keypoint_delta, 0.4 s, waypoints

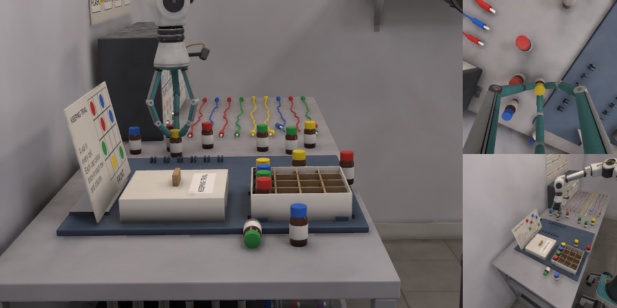R -136 343 1548, 0 100 0, -3 0 -100, 20, tips 0 -17 199, 14 8 199, -14 8 199. Base. Camera 403, -1 25 97, 100 2 0

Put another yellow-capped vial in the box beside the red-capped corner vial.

R503465494499500485500500515t500514495i480489492m519489492
